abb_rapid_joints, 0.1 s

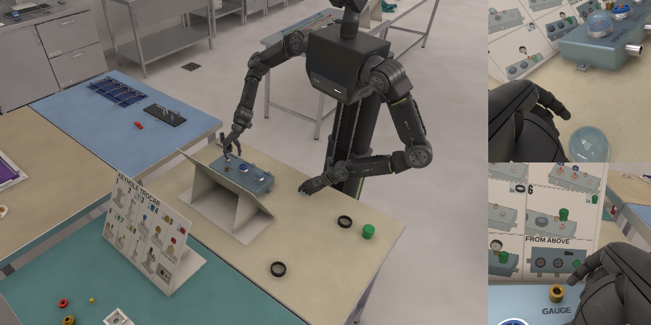R joints 8 58 -50 104 9 -28 92, 439 -241 116, 12 45 -88, 97 -25 0, 32, tips 13 8 104, 13 70 105, 5 37 62, -8 34 55, -18 33 50. L joints -13 40 -50 105 2 -22 56, 256 77 38, -13 -42 -90, -96 29 0, 40, tips 12 -3 105, 13 -75 105, 6 -37 62, -8 -34 55, -18 -33 50. Torso joints 923. Base. Camera 1136 841 1154, -44 -63 -64, -81 59 -2
T_ROB_R: MoveAbsJ [7.6,57.8,-49.5,103.6,8.5,-27.9,91.6], vmax, fine, tool0;
T_ROB_R: g_MoveTo 32.4;
T_ROB_R: Set_thumb [13.1,8.5,104.3];
T_ROB_R: Set_index [12.6,70.0,105.4];
T_ROB_R: Set_middle [5.4,36.8,62.0];
T_ROB_R: Set_ring [-8.1,34.2,55.2];
T_ROB_R: Set_little [-18.3,32.6,49.7];
T_ROB_L: MoveAbsJ [-12.9,40.3,-50.5,105.1,2.1,-22.0,55.6], vmax, fine, tool0;
T_ROB_L: g_MoveTo 40.2;
T_ROB_L: Set_thumb [12.4,-3.4,104.6];
T_ROB_L: Set_index [12.5,-75.4,105.5];
T_ROB_L: Set_middle [5.6,-37.0,61.8];
T_ROB_L: Set_ring [-8.1,-34.3,55.1];
T_ROB_L: Set_little [-17.5,-32.9,49.6];
Set_torso [923.4];
Set_base [0.0,0.0,0.0];

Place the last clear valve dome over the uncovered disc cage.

T_ROB_R: Set_thumb [13.1,8.1,104.4];
T_ROB_R: Set_index [12.6,70.6,105.4];
T_ROB_R: Set_middle [5.4,36.8,62.1];
T_ROB_R: Set_ring [-8.2,34.2,55.3];
T_ROB_R: Set_little [-18.1,32.9,49.2];
T_ROB_L: MoveAbsJ [-12.9,37.4,-50.7,101.2,0.8,-20.4,55.0], vmax, fine, tool0;
T_ROB_L: g_MoveTo 40.5;
T_ROB_L: Set_thumb [12.5,-3.1,104.6];
T_ROB_L: Set_index [12.6,-75.5,105.5];
T_ROB_L: Set_middle [5.6,-37.0,61.9];
T_ROB_L: Set_ring [-8.2,-34.3,54.6];
T_ROB_L: Set_little [-18.2,-32.9,49.1];
Set_base [0.0,-0.1,0.0];
